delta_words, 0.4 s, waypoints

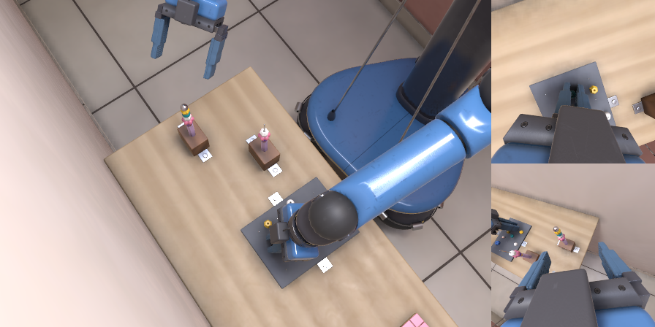R -124 809 461, -28 72 -63, -92 0 40, 94. L 42 977 159, -36 93 -4, -9 0 100, 13. Base. Camera 1002, -1 95 31, 100 2 0

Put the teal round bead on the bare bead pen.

L left 15 up 118 away 91 tipaway 1 close 13 B500500500
